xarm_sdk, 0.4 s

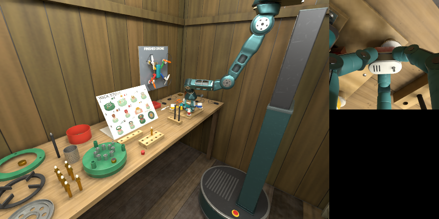R 455 37 856, -1 1 -100, -21 98 1, 25, tips 0 -19 152, 18 11 152, -20 11 152. Base. Camera -126 1042 1352, 60 -70 -40, -76 -65 1
arm.set_servo_cartesian([455.4, 36.5, 856.3, 179.6, -0.4, -167.9])
arm.set_gripper_position(144)
arm.move_thumb(0.0, -18.6, 152.1)
arm.move_index(18.2, 10.5, 151.9)
arm.move_middle(-19.8, 11.4, 152.5)
base.move(0.0, 0.0, 0.0)

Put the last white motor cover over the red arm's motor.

arm.set_servo_cartesian([455.2, 36.3, 856.4, 179.6, -0.4, -167.9])
arm.set_gripper_position(156)
arm.move_thumb(0.0, -19.6, 152.1)
arm.move_index(19.3, 11.6, 151.7)
arm.move_middle(-20.9, 11.5, 152.5)
